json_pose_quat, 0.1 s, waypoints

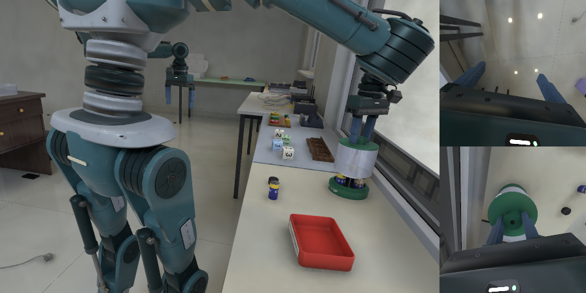R 430 -472 168, 0 0 -100, -78 62 0, 37. L 463 218 168, 0 0 -100, 0 100 0, 110. Base. Camera -394 -492 369, 82 48 -33, 52 -85 6
{"right": {"position": [0.430, -0.472, 0.168], "rotation": [0.001, 0.435, -0.900, 0.000], "gripper": 0.037}, "left": {"position": [0.463, 0.218, 0.168], "rotation": [0.001, 0.000, -1.000, 0.000], "gripper": 0.110}, "base": [0.000, 0.000, 0.000]}

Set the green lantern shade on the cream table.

{"right": {"position": [0.430, -0.450, 0.236], "rotation": [0.002, 0.432, -0.902, -0.002], "gripper": 0.031}}
